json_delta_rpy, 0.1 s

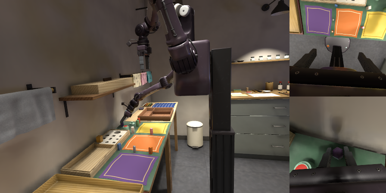R 683 -375 51, 60 22 -77, 35 -94 0, 31. L 307 19 527, 0 0 -100, 0 -100 0, 110. Base. Camera 39 978 519, 28 -95 -17, -96 -27 -7

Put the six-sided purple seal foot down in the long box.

{"right": {"grip": 0.00}}
